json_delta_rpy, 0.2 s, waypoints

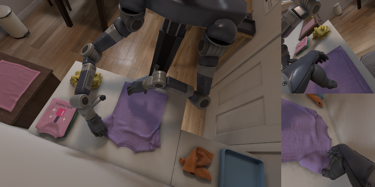R 592 -176 805, 0 0 -100, 53 85 0, 45, tips 15 17 124, 21 78 126, 4 77 125, -12 78 122, -27 80 109. L 310 -65 857, -1 7 -100, -17 98 7, 80, tips 15 1 125, 21 -94 125, 4 -94 125, -13 -95 122, -28 -96 107. Base. Camera 657 34 1615, -41 -9 -91, -37 92 7

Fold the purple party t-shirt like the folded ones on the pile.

{"right": {"position": {"x": 0.1, "y": -0.2, "z": -10.8}, "rotation": {"roll": 0.1, "pitch": -0.1, "yaw": 0.0}, "grip": 0.48, "thumb": {"thumb_x": 0.1, "thumb_y": -0.4, "thumb_z": 0.0}, "index": {"index_x": 0.0, "index_y": 0.4, "index_z": -0.3}, "middle": {"middle_x": 0.0, "middle_y": -0.1, "middle_z": 0.0}, "ring": {"ring_x": -0.1, "ring_y": 0.4, "ring_z": 0.0}, "little": {"little_x": -0.1, "little_y": 0.4, "little_z": 0.0}}, "left": {"position": {"x": 0.0, "y": -0.1, "z": 0.1}, "thumb": {"thumb_x": 0.2, "thumb_y": -0.9, "thumb_z": -0.2}, "index": {"index_x": 0.1, "index_y": -0.1, "index_z": 0.0}, "middle": {"middle_x": 0.0, "middle_y": -0.2, "middle_z": 0.0}, "ring": {"ring_x": 0.0, "ring_y": 0.2, "ring_z": 0.0}, "little": {"little_x": 0.1, "little_y": -0.2, "little_z": -0.4}}}
